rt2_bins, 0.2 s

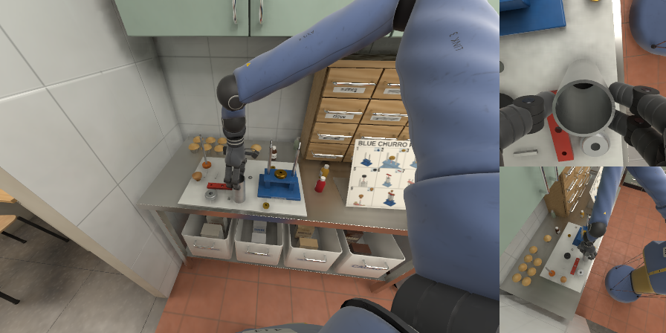R 637 -97 137, -1 0 -100, -85 53 0, 48, tips 0 -37 176, 15 34 178, -15 33 178. Base. Head -14 40. Camera 139 -25 631, 74 -18 -65, -24 -97 0

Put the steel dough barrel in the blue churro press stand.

0 128 128 131 128 128 128 200 128 128 128 128 128 128 128 127 128 128 128 128 128 128
